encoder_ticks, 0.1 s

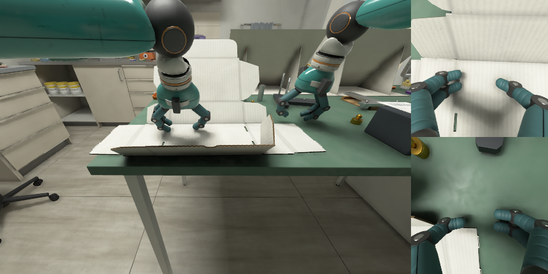R joints 84 53 -81 63 94 -64 117, 624 -276 14, 19 9 -98, 1 -100 -9, 45, tips 0 -31 129, 12 31 131, -12 31 130. L joints 75 34 -67 90 47 -83 161, 561 64 13, 44 5 -90, 1 -100 -5, 57, tips 0 36 136, 12 -38 139, -12 -38 139. Torso joints 477. Base. Head 0 32. Camera 196 0 203, 85 0 -52, 0 -100 0
3001,2646,1123,2761,3114,1318,3381,45,0,-31,129,12,31,131,-12,31,130,2907,2431,1289,3074,2585,1102,3885,57,0,36,136,12,-38,139,-12,-38,139,477,0,0,2048,2049,2407

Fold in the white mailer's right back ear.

3007,2626,1129,2720,3118,1314,3360,45,0,-32,130,12,31,131,-12,31,130,2902,2421,1273,3054,2578,1105,3878,68,0,45,140,12,-37,139,-12,-42,140,476,0,0,2048,2049,2407
